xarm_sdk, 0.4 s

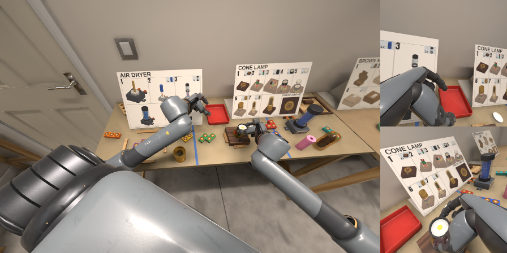R 574 -17 91, 27 65 -71, 88 -47 -10, 26, tips 16 16 124, 26 72 125, 6 45 63, -14 43 56. L 537 177 171, 46 -57 -68, -78 -63 1, 31, tips 17 -13 123, 26 -79 125, 6 -44 75, -13 -40 67. Base. Head 28 52. Camera 117 37 587, 54 29 -79, 48 -88 0
right.set_servo_cartesian([574.1, -17.5, 90.5, -172.2, -44.5, 56.4])
right.set_gripper_position(232)
right.move_thumb(15.7, 15.6, 123.5)
right.move_index(25.8, 71.7, 124.7)
right.move_middle(5.6, 44.9, 63.5)
right.move_ring(-13.5, 42.7, 56.4)
left.set_servo_cartesian([536.8, 177.2, 171.0, 179.5, -46.9, -50.6])
left.set_gripper_position(277)
left.move_thumb(16.8, -13.4, 123.4)
left.move_index(26.4, -78.8, 124.9)
left.move_middle(5.6, -43.7, 75.1)
left.move_ring(-13.1, -40.2, 66.9)
base.move(0.0, 0.0, 0.0)
head.move(28.4, 51.8)

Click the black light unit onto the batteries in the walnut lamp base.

right.set_servo_cartesian([573.3, -12.6, 80.8, -172.2, -44.5, 56.9])
right.set_gripper_position(95)
right.move_thumb(19.7, 36.6, 119.5)
right.move_index(23.8, 51.9, 118.9)
right.move_middle(5.6, 45.0, 63.5)
right.move_ring(-13.4, 42.8, 56.3)
left.set_servo_cartesian([536.5, 176.7, 171.1, 179.6, -46.9, -50.7])
left.set_gripper_position(278)
left.move_thumb(16.6, -13.0, 123.5)
left.move_index(26.5, -78.6, 124.9)
left.move_middle(5.6, -43.7, 75.2)
left.move_ring(-13.1, -40.2, 67.0)
